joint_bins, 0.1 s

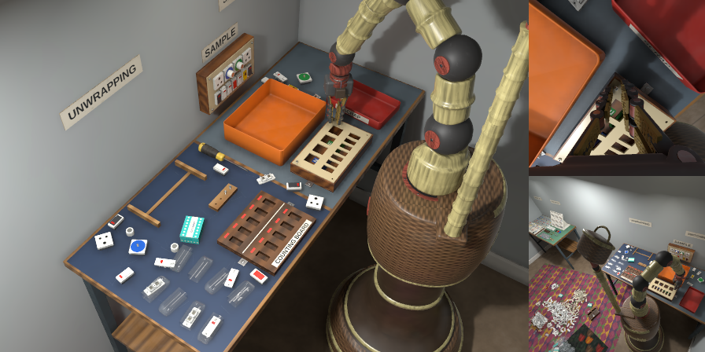R joints 43 10 41 102 0 26 -152, 370 -315 65, 0 0 -100, -95 -32 0, 15. Torso joints 257. Base. Camera 248 1228 1474, 16 -64 -75, -97 -24 0

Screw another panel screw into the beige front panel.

128 128 128 128 128 128 124 30 128 128 128 128
